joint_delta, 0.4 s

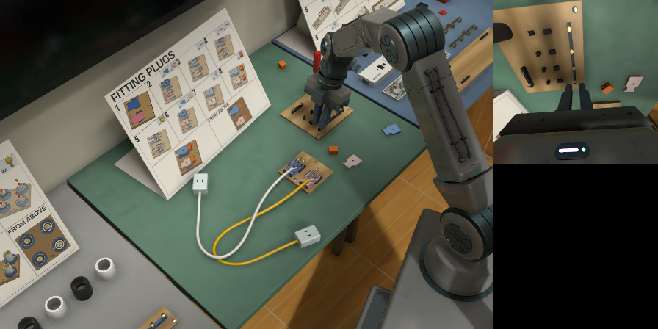R joints 29 37 -13 99 25 52 52, 491 -281 802, 6 20 -98, -95 31 0, 13. Torso joints 412. Base. Camera 147 788 1932, 30 -57 -76, -90 -44 -2

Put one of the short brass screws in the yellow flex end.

R502507502501503492496500
